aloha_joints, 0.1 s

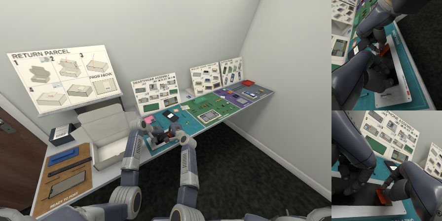R joints -57 33 69 75 13 -36 -37, 625 -29 36, 38 28 -88, 90 13 43, 0, tips 14 36 125, 18 44 121, 7 45 63, -10 43 56, -22 42 51. L joints -24 33 22 73 14 -79 -47, 558 48 28, -2 2 -100, -64 76 2, 5, tips 15 -32 124, 15 -61 125, 6 -44 74, -10 -40 66, -22 -39 60. Torso joints 644. Base. Head 0 40. Camera 118 0 663, 76 0 -65, 0 -100 0
[-0.410, 0.568, 0.385, 1.281, 0.248, -1.384, -0.827, 0.05, 0.015, -0.032, 0.124, 0.015, -0.061, 0.125, 0.006, -0.044, 0.074, -0.010, -0.040, 0.066, -0.022, -0.039, 0.060, -0.998, 0.576, 1.199, 1.316, 0.220, -0.629, -0.643, 0.00, 0.014, 0.036, 0.125, 0.018, 0.044, 0.121, 0.007, 0.045, 0.063, -0.010, 0.043, 0.056, -0.022, 0.042, 0.051, 0.644, 0.000, 0.000, 0.000, -0.001, 0.699]

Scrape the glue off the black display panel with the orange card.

[-0.410, 0.567, 0.385, 1.273, 0.244, -1.380, -0.828, 0.07, 0.015, -0.032, 0.124, 0.015, -0.064, 0.126, 0.006, -0.043, 0.074, -0.010, -0.040, 0.066, -0.021, -0.039, 0.060, -1.075, 0.516, 1.262, 1.399, 0.252, -0.650, -0.630, 0.00, 0.020, 0.056, 0.117, 0.021, 0.028, 0.112, 0.007, 0.045, 0.063, -0.010, 0.043, 0.055, -0.021, 0.042, 0.051, 0.644, 0.000, 0.000, 0.000, -0.002, 0.699]
